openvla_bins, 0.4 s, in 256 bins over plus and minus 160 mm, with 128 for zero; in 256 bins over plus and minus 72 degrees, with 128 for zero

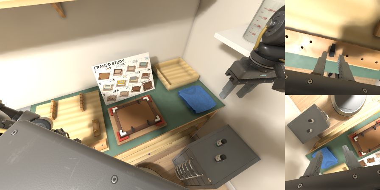R 296 -2 391, 0 62 79, -100 7 -5, 50. L -367 319 660, 0 62 79, 94 -28 22, 28. Base. Head 20 52. Camera 768, 0 -62 -79

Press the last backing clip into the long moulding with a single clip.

128 128 128 128 128 128 117 127 136 137 128 128 128 65 128 128 128 128 128
